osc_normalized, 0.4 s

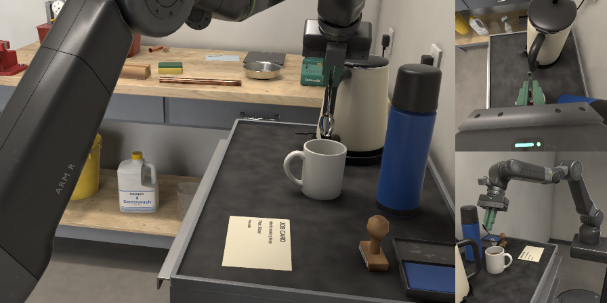R 442 675 1177, 1 53 -85, 100 -2 0, 7. Camera 391 -273 1429, -13 91 -40, 99 16 2

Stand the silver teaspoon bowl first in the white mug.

[0.001, -0.045, -0.211, 0.000, 0.000, 0.000, 1.00]
